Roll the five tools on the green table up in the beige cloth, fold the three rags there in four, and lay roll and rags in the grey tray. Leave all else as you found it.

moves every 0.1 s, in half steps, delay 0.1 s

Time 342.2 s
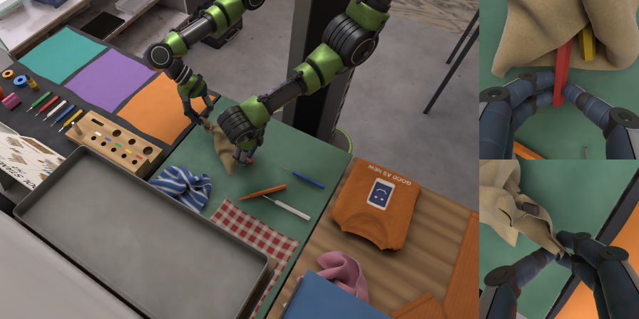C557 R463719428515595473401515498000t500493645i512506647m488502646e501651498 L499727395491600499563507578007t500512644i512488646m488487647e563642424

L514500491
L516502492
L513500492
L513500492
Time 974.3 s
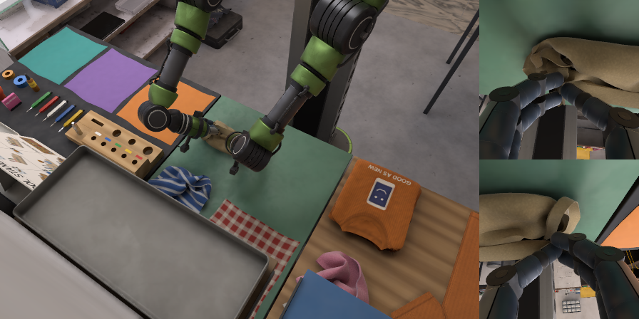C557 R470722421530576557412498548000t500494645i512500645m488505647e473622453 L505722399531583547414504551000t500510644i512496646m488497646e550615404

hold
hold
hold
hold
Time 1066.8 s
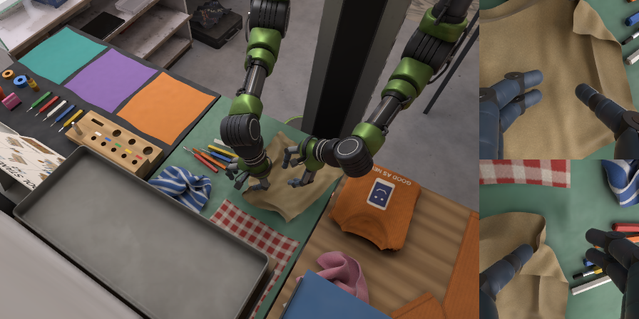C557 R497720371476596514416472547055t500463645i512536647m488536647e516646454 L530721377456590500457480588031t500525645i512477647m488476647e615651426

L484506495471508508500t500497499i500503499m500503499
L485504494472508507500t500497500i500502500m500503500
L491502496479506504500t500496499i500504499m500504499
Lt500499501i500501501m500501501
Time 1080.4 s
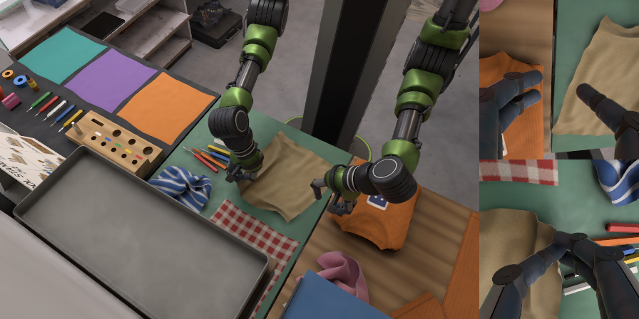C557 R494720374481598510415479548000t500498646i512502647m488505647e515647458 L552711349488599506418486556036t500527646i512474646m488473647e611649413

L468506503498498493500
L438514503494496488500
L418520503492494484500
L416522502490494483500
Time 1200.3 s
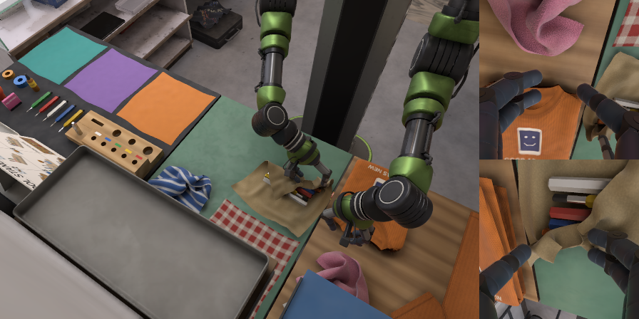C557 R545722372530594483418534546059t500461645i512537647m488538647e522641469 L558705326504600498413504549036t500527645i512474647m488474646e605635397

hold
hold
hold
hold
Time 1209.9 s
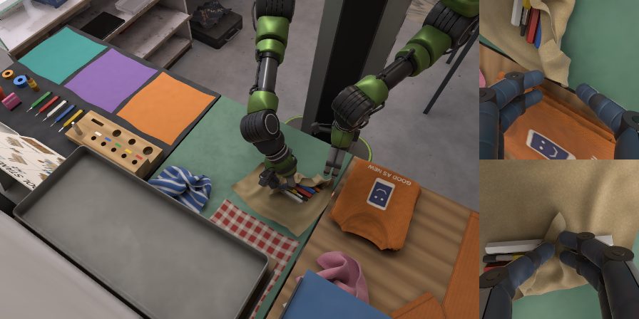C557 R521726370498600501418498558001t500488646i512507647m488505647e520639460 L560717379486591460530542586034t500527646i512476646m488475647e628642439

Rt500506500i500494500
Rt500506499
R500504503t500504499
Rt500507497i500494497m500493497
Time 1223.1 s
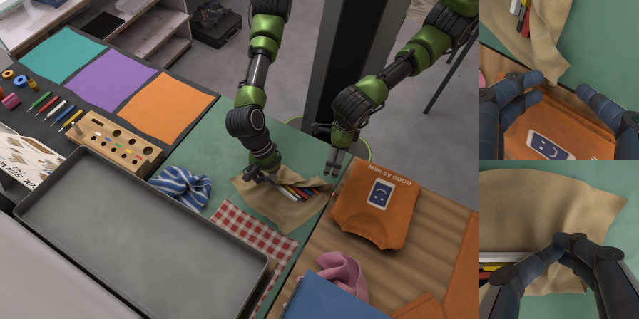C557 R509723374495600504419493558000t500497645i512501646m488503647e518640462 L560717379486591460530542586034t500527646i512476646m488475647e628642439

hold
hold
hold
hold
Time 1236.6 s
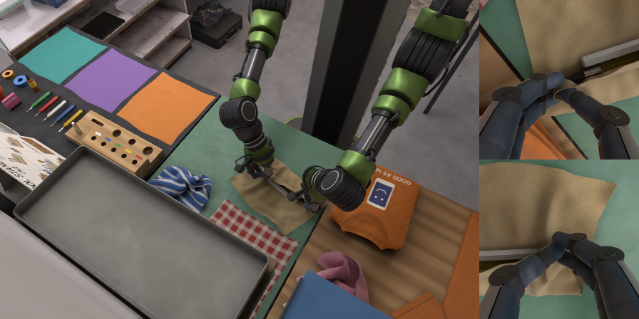C557 R507724379499600502425498566000t500497645i512501646m488503647e518641468 L543723355498600505461495592000t500505646i512496647m488496648e597634400

hold
hold
hold
hold
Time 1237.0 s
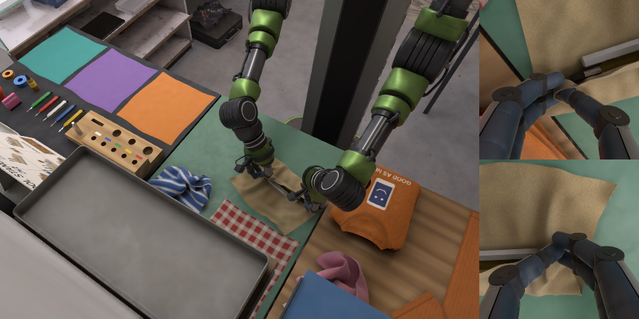C557 R507724379499600502425498566000t500497645i512501646m488503647e518641468 L543723355498600505461495592000t500505646i512496647m488496648e597634400

hold
hold
hold
hold
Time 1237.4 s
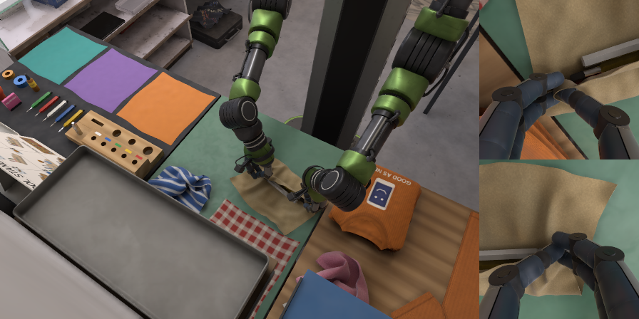C557 R507724379499600502425498566000t500497645i512501646m488503647e518641468 L543723355498600505461495592000t500505646i512496647m488496648e597634400

R502502501 L499502502
R502504504 L497504500
R504504505 L497508500
R504504505 L497508500
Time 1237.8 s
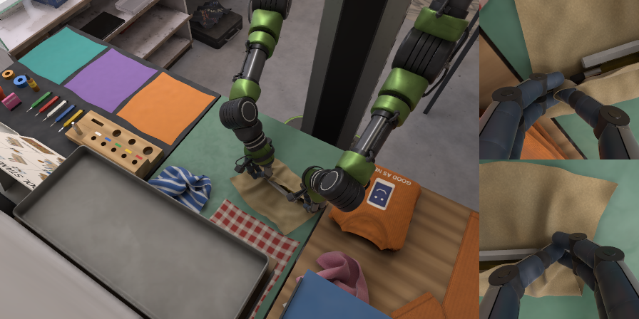C557 R507725379499600502425498566000t500497645i512501646m488503647e519641468 L542724354498600505461495592000t500505646i512496647m488496648e596633399

hold
hold
L500498500
hold
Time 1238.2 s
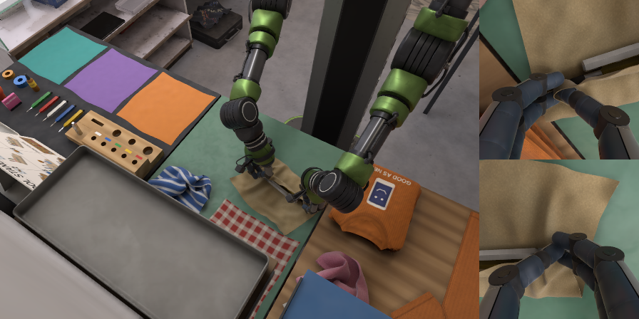C557 R508725379499600502424498566000t500497645i512501646m488503647e519641469 L542725354498600505461495592000t500505646i512496647m488496648e596633399

hold
hold
hold
Rt500513493m500487494 Lt500483491i500512494
Rt500507496i500495497m500494496 Lt500490494i500506496m500508495
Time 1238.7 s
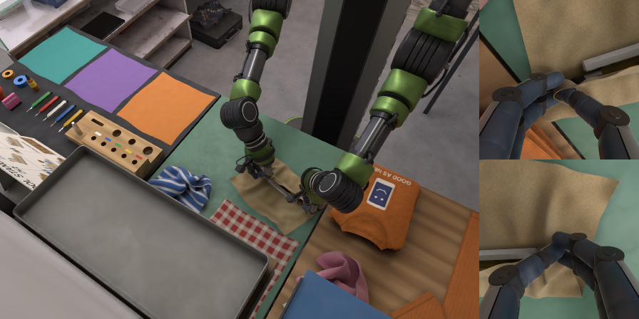C557 R508725379499600502425498566000t500497645i512501646m488503647e519641469 L542725354498600505461495592000t500505646i512496647m488496648e596633399

Rt500494499i500507499m500505498 Lt500504498i500494499m500495498
Rt500485501i500516500m500514500 Lt500514499i500486499m500486498
Rt500484501m500515500 Lt500516500i500484500m500485499
Rt500489501i500512501m500511501 Lm500487500
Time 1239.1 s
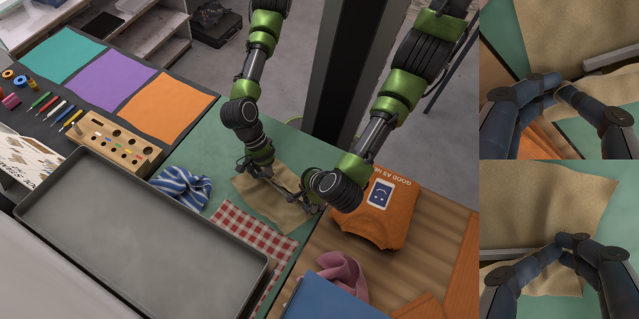C557 R508725379499600502425498566004t500488645i512510646m488510646e519641469 L542725354498600505461495592006t500512645i512489646m488489646e596633399

Lt500505500i500494500m500494500
Rt500499500 Lt500501500i500499500
hold
L500498500
hold
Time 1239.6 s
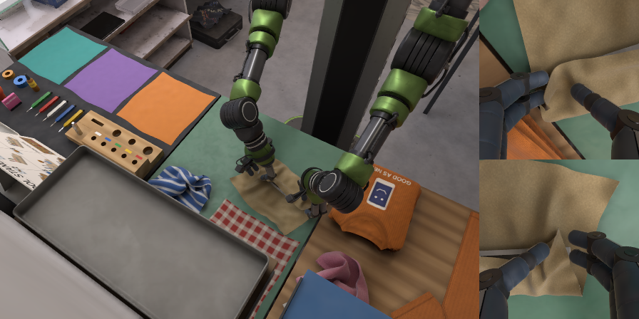C557 R508725379499600502425498566020t500481645i512518647m488518646e519641469 L542725354498600505461495592023t500521645i512481646m488481646e596633399

L501498498
hold
hold
hold
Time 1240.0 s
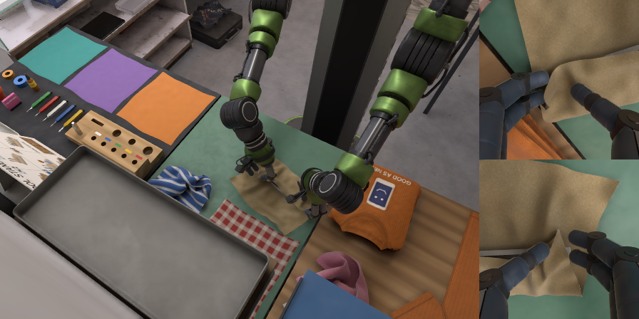C557 R508725379499600502425498566020t500481645i512518647m488518646e519641469 L542725354498600505461495592023t500521645i512481646m488481646e596633398

R499498502 L497500498
R499494502 L492500494
R497492500 L488498489
R498490499 L487498490
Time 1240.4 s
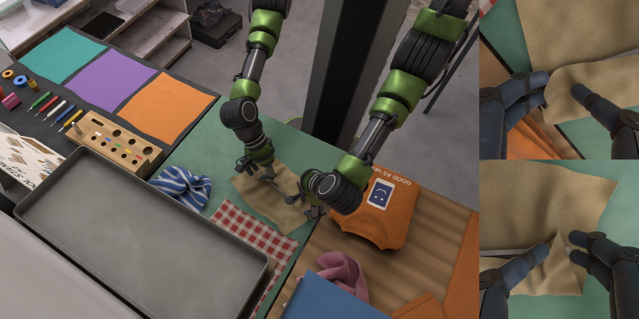C557 R507725379499600502425498566020t500481645i512518647m488518646e519641469 L541725353498600505461495592023t500521645i512481646m488481646e594632396

R499490502 L488498489
R499490502 L489500492
R496490505 L490498490
R495488506 L490498490
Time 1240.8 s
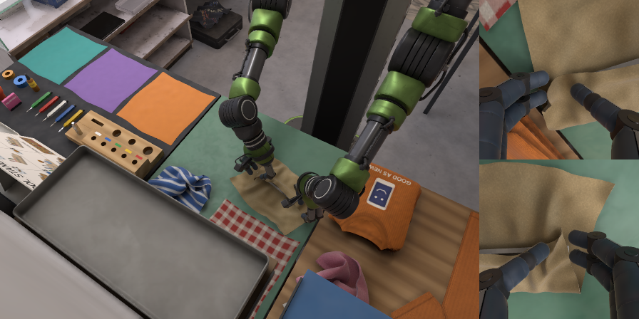C557 R507723379499600502424498565020t500481645i512518647m488518646e519641469 L538725351498600505461495592023t500521645i512481646m488481646e591629393

R492484507 L490500490
R491484508 L490500490
R490484510 L490500490
R489484512 L492498491
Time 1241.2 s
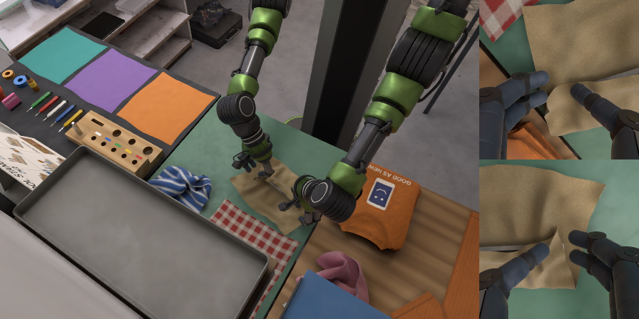C557 R505721380499600502425498566020t500481645i512518647m488518646e519642470 L537726349498600505461495592023t500521645i512481646m488481646e589627390

R489484512 L490496493498492499500
R489486514 L492490494495482496500
R488486516 L491486498494476495500
R488488519500502500500 L491480498492474497500
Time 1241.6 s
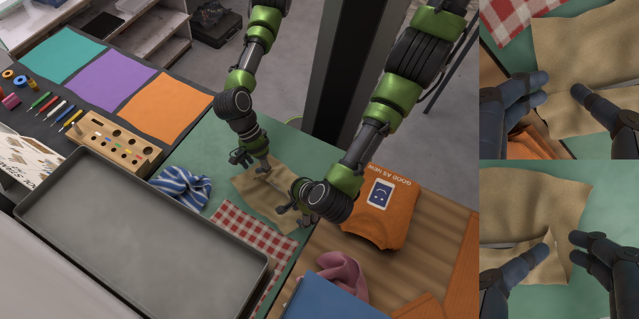C557 R503719382499600502424498566020t500481645i512518647m488518646e519642472 L535725347499600504456496590022t500521645i512481646m488481646e588625388

R487486518 L490474500492474497500
R487488520 L490470497494474498500
R484488521 L490468500494474498500
R486492522 L490466500494476498500
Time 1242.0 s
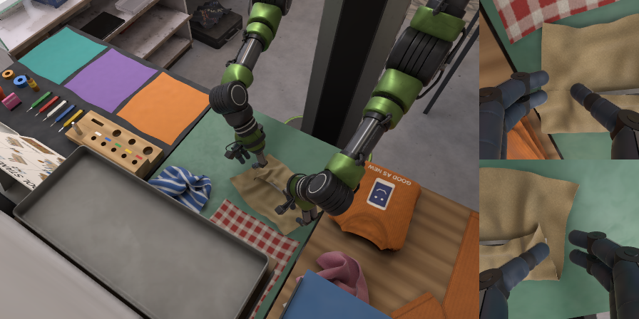C557 R501717385499600501425498566020t500481645i512518647m488518646e519642474 L533721346501600500442501582022t500521645i512481646m488481646e591630394

R491494516 L493474502494484498500
R496496509
hold
L502500501500498500500
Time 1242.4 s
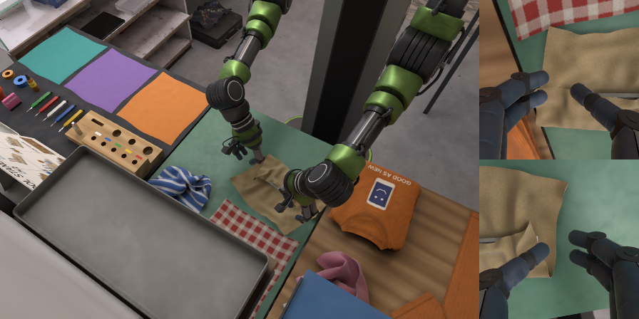C557 R499716388499600501425498566020t500481645i512518647m488518646e520642476 L532717346502600497435504576022t500521645i512481646m488481646e593632399

hold
hold
R510498497490498500500t500495500i500505500m500505500
R518500493479498501500t500487500i500513500m500513500
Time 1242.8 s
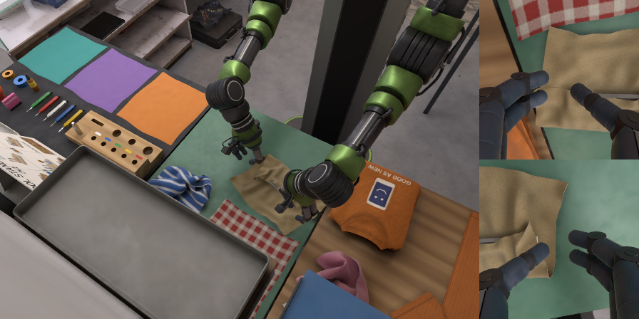C557 R499716387499600501425499566021t500480645i512519647m488518646e520642477 L532717346502600497434504575022t500521645i512481646m488481646e593632399

R523502493472498501500t500486500i500514500m500515500
R525502494469498501500m500511500
R522504494469498501500t500495500
R520506493469498501500
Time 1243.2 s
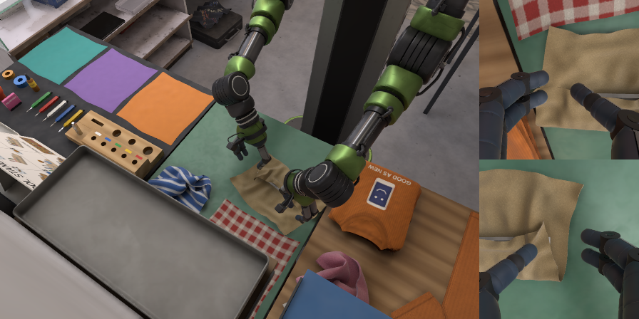C557 R503716385498599483424510564048t500467645i512532647m488532647e523643484 L532717346502600497435504575022t500521645i512481646m488481646e593632399

R519508495470498500500
R518508493470498500500
R516510495467498500500 L502498501
R514510498467498500500
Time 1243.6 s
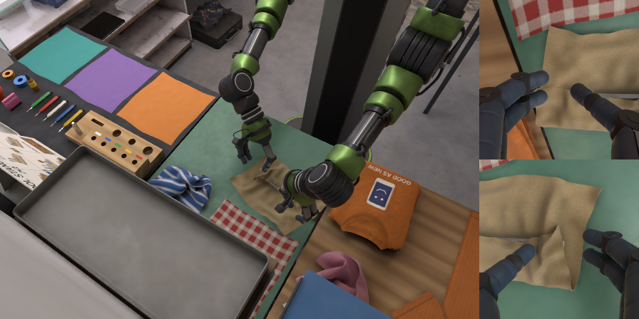C557 R506718383498594466423521561049t500466645i512533647m488533647e525643490 L532717346502600497435504575022t500521645i512481646m488481646e593632399

R511512498469496501500
R508512499472496501500
R507516498480498500500
R506518499
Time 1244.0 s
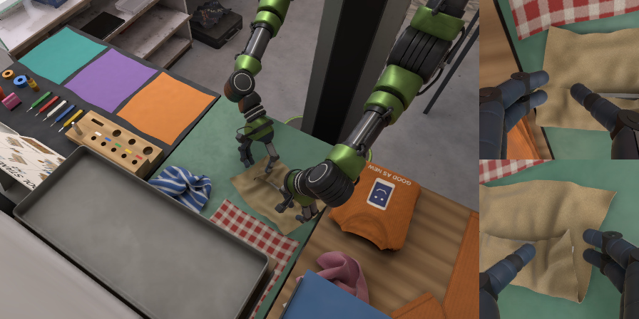C557 R508720383499587450422530555049t500466645i512533647m488533647e527643493 L532717346502600497435504575022t500521645i512481646m488481646e593632399

R504522498
R504524498
R504522498
R504518498
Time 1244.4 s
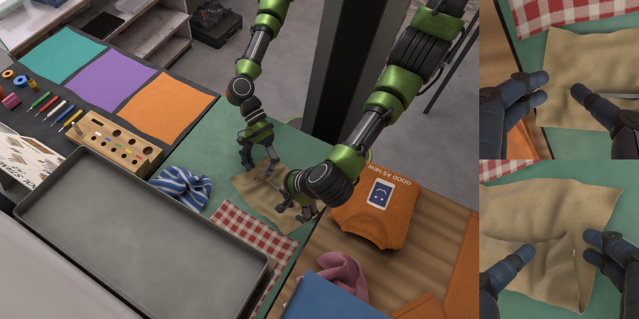C557 R508724382499586449422531554049t500466645i512533647m488533647e526643491 L532717346502600497435504575022t500521645i512481646m488481646e593632399

R504512498
R505506496
R508500496
R510498493
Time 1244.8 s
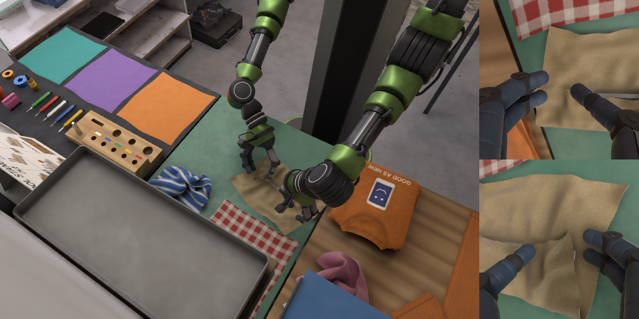C557 R509726381499586449422531554049t500466645i512533647m488533647e525643490 L532717346502600497435504575022t500521645i512481646m488481646e593632399

R510498493
R512498491
R513498490
R514498488
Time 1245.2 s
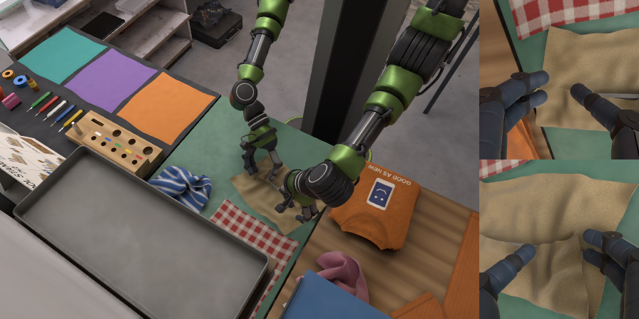C557 R511726380499586449422531554049t500466645i512533647m488533647e525643489 L532717346502600497435504575022t500521645i512481646m488481646e593632399

R514500488
R516500489
hold
R507498498
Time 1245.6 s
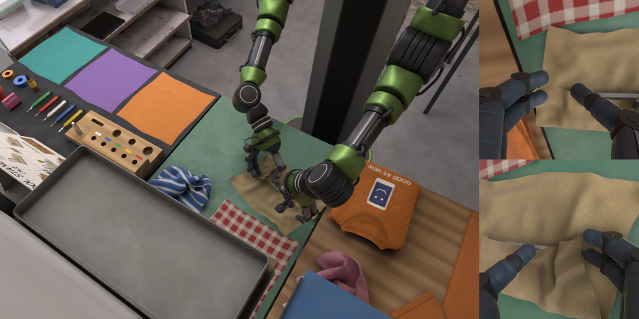C557 R513726377499586449422531554049t500466645i512533647m488533647e525643488 L532717346502600497435504575022t500521645i512481646m488481646e593632399

R503498500
hold
hold
hold
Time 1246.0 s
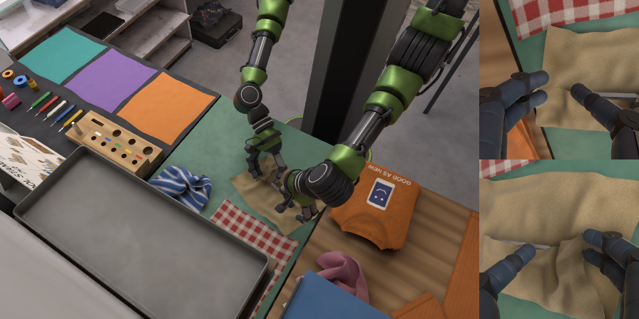C557 R513726377499586449422531554049t500466645i512533647m488533647e524643488 L532717346502600497435504575022t500521645i512481646m488481646e593632399

hold
R496496509t500505500i500495500m500495500 L496498499t500506500i500494500m500494500
R491492516 L488498496t500508500i500492500m500492500
R484490521i500495500m500495500 L485498494500498500500
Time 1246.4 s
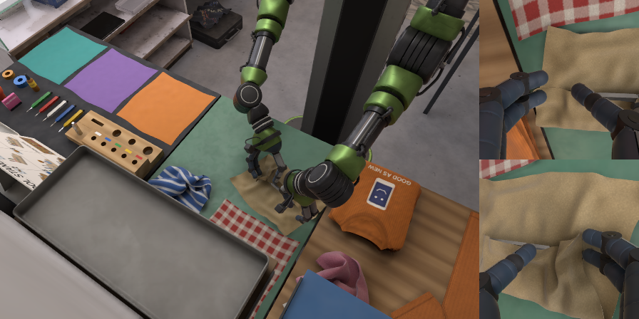C557 R513725378499586449422531554046t500468645i512531647m488531647e525643488 L532717346502600497434504575027t500523645i512479646m488478646e593632399

R481488518 L484498495
R475484516507502500500t500507499i500494499m500494499 L485500496500496500500
R470480513517504500500t500503500i500497500m500498500 L488500496
R466476512524504498500t500500501i500500501m500500501 L490500497
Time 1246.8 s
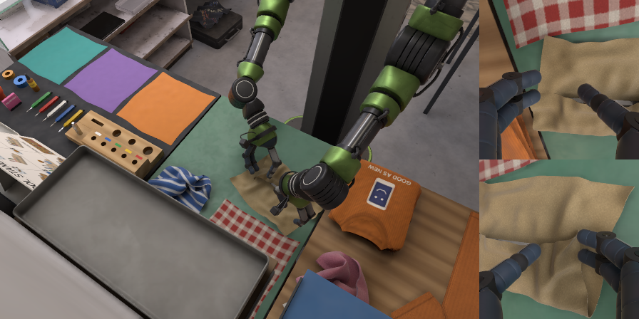C557 R509723381499588452423529556033t500475645i512525646m488525646e526643490 L529717345503600497433504574038t500528645i512473646m488473646e590630396

R463474509527506498500i500502500m500502500 L491500496
R461474508527506498500t500498500i500502500m500501500 L491502498
R461476505526506499500 L491502498500498500500
R465480503527504501500 L491502498
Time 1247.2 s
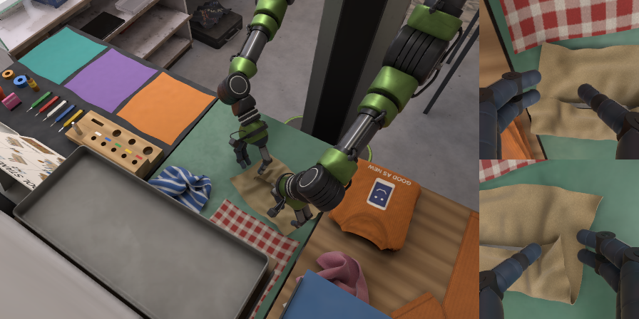C557 R502719383499594467425521563037t500472646i512527647m488527647e524643487 L527718344503600497433504574038t500528645i512473646m488473646e588629394

R470484497527506501500 L491502498
R474490491528506499500 L490504497
R479496484527508498500 L491504498500498500500
R481502478527508498500 L490504497
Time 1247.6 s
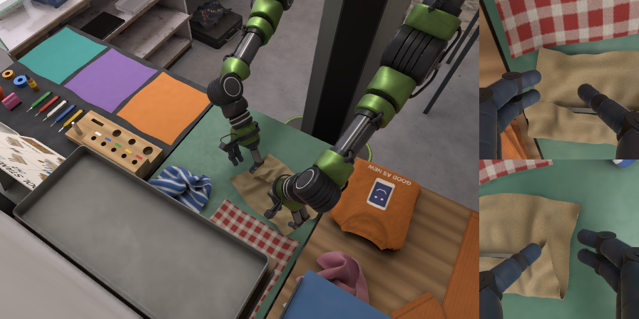C557 R497717382498598482427511568038t500472645i512527647m488527647e521643479 L525719344503600498432504573038t500528645i512473646m488473646e586627392

R482508474526510499500 L490504497
R481512468526510499500 L488506499500498500500
R481516468523508500500 L488506499
R487510478517506500500 L493504500
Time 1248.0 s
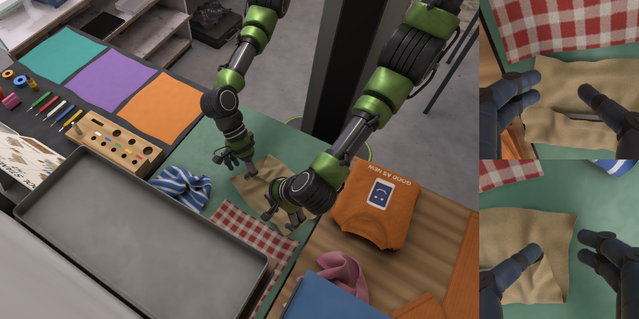C557 R493720377499600498431501573038t500472645i512527647m488527647e516641468 L523720343503600498431504573038t500528645i512473646m488473646e584624390

hold
hold
R502498501
hold
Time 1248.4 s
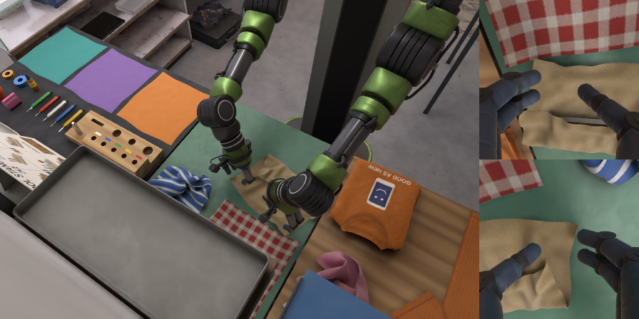C557 R492720376498600502432497574038t500472645i512527647m488527647e514640464 L522720343503600498431504572038t500528645i512473646m488473646e583624389

hold
R502500501
hold
R503498500500504500500
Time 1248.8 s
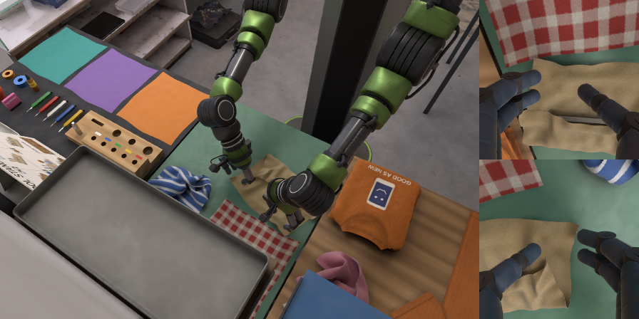C557 R492720375498600502432497574038t500472645i512527647m488527647e514640464 L522721343503600498431504572038t500528645i512473646m488473646e583623389

R506498495500510500500 L500496503499504502500
R509496492498518499500 L503496502499506502500
R510498490498522499500 L503496502500508500500
R509498492500520500500 L503498502500506500500
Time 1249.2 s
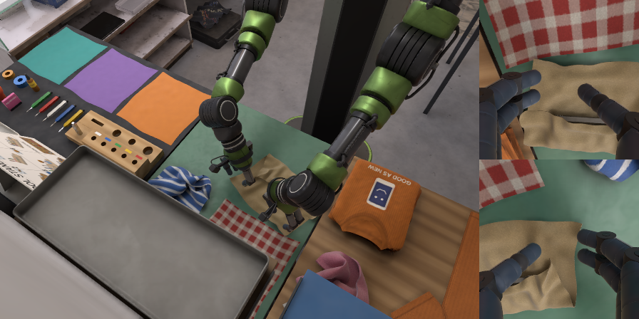C557 R493720374499600502439498579038t500472645i512527647m488527647e515640464 L522720343502600497433504574038t500528645i512473646m488473646e583623389

R506498495
L502498501500502500500
hold
hold
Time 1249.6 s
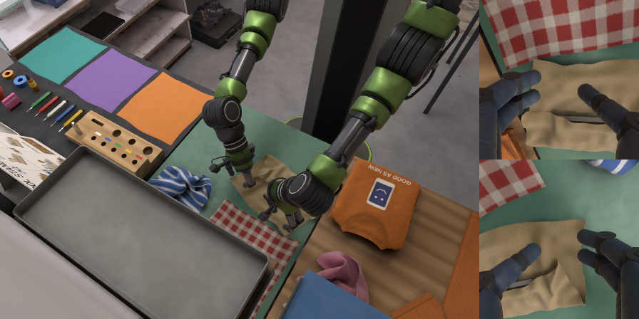C557 R494720373499600502443498582038t500472645i512527647m488527647e515640464 L522720343502600497435504576038t500528645i512473646m488473646e583623389

hold
L502498504
hold
R502508501e500510497 L502508504e498508499
R502524501e500526497 L502524501e497522498
R502540501e500540497 L502540501e497538498
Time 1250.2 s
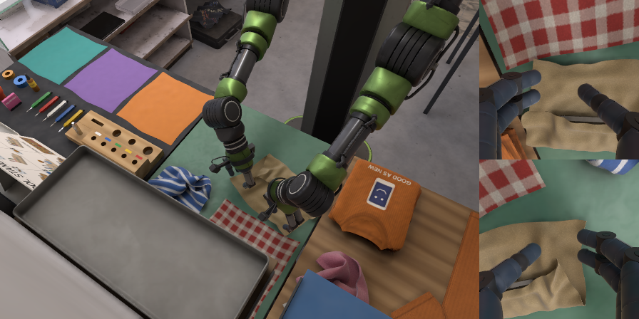C557 R494722373499600502443498582038t500472645i512527647m488527647e515642464 L522722343502600497435504576038t500528645i512473646m488473646e582624389

R500542500e500544497 L502542501e497542498
R500532500e500534497 L502532501e498534499
hold
R500504503
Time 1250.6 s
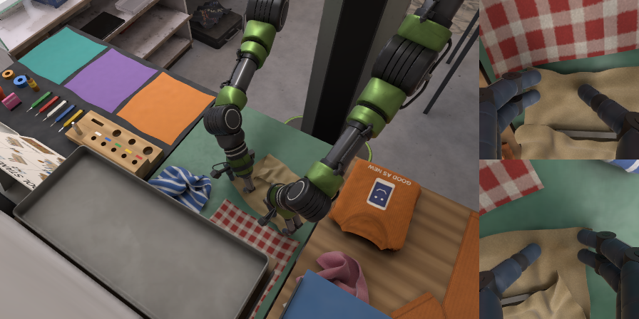C557 R494728373499600502443498582038t500472645i512527647m488527647e515647464 L522728343503600497435504576038t500528645i512473646m488473646e582630389

hold
hold
R502500501
hold
R502500501 L502500501
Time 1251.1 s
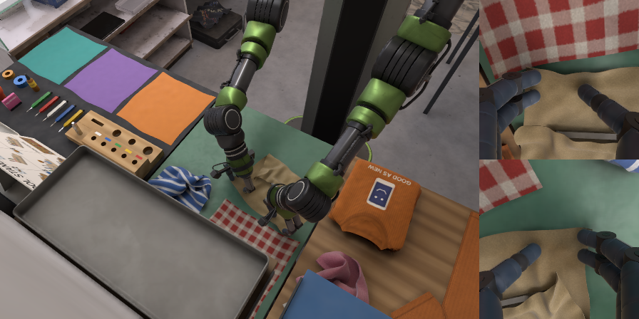C557 R494728373499600502443498582038t500472645i512527647m488527647e515648464 L522728343502600497435504576038t500528645i512473646m488473646e582631389

R502504501 L502504501
R502508501 L503506502
R502512501498500499500 L503508502
R502510501 L502508501
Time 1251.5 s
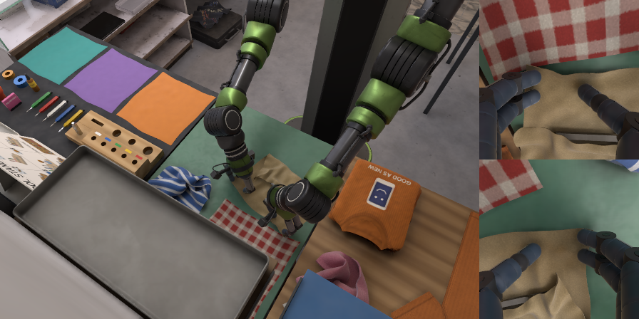C557 R494729373499600502443498582038t500472645i512527647m488527647e515648464 L522729343503600497435504576038t500528645i512473646m488473646e582630388

R502506501
Lt500499500i500501500m500501500
L503504502498500499500t500495499i500505499m500505499
Rt500499501 Lt500491498i500508498m500508498
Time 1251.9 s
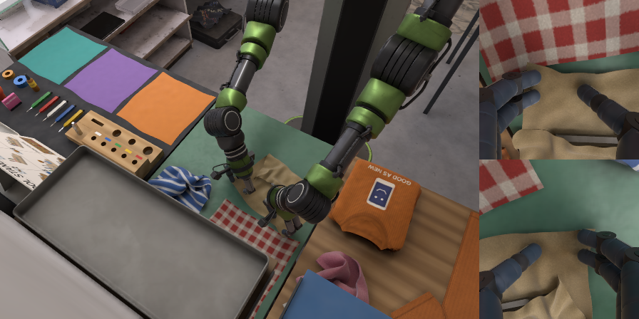C557 R494730373499600501443499582037t500473645i512527647m488527647e515648464 L522729343502600498435503576037t500528645i512473646m488473646e581629387

Lt500491498
Rt500498501 Lt500495500i500504500m500504500
Lt500499501m500501501
Lt500501502i500500501
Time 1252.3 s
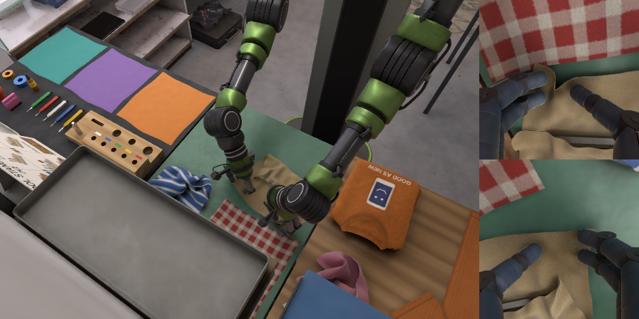C557 R494729373500600501443499582037t500473645i512527647m488527647e515648464 L522730343502600497435504576022t500520643i512480645m488480645e581629387

Rt500504500i500495500m500495500 Lt500499501i500502500m500502500
R503504502 Lt500493499i500506499m500506499
Ri500495500m500495500 L500502503t500489496i500510497m500510497
R503506502t500505500i500495500m500495500 Lt500489496i500509497
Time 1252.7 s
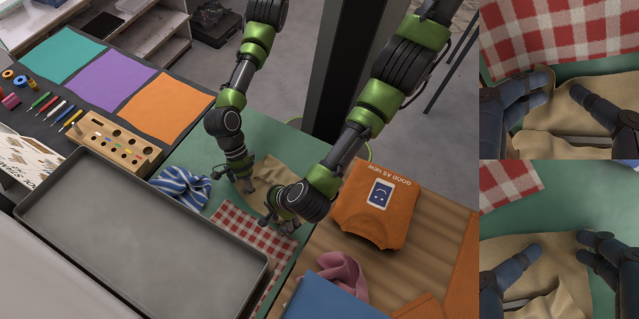C557 R494729373500600501443499582032t500474645i512523646m488523647e515648464 L522730343502600497435504576017t500517644i512483645m488483645e581629387

R503506502i500495500m500495500 L499500504t500491497i500508498m500508498
R503504502t500504500i500495500m500495500 L499498504i500505499
R503504502t500504500i500495500m500495500 Lt500496500i500504500m500504500
R503504502t500504500i500495500m500495500 L499498504t500497500i500504500m500504500
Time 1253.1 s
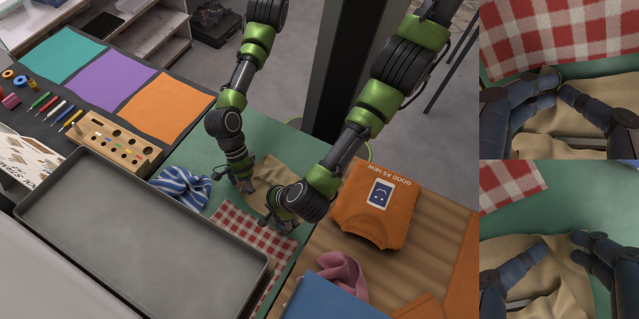C557 R495730372500600501443499582022t500479645i512518646m488518646e515648463 L522730343503600497435504576000t500507640i512492643m488491643e581629387

R504504501t500504500i500495500m500495500 L499498504t500496499
Ri500496500m500495500 L499498504t500495499i500505499m500505499
R504504501t500503500i500496500m500495500 L499498504
Rt500503501i500496500m500496500 Lt500495498i500506498
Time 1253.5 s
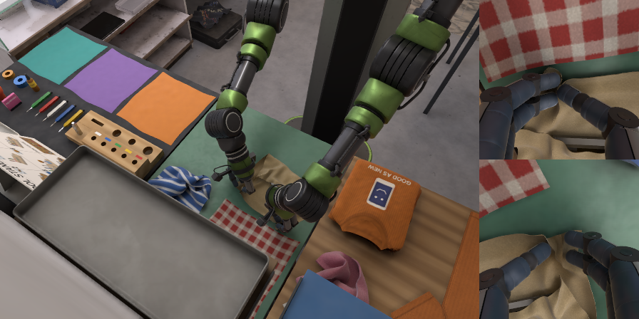C557 R495730372499600501443499582012t500483645i512513646m488512646e515648463 L521730343503600497435504576000t500506641i512492644m488493644e581630388

R502504501t500503501i500496500m500496500 L499498504t500494498m500506498
R502504501t500503500i500496500m500496500 L499500504
R502504501t500504500i500496500m500495500 L499500504i500506498
R503504500t500504500i500496500m500495500 L499498504i500507498
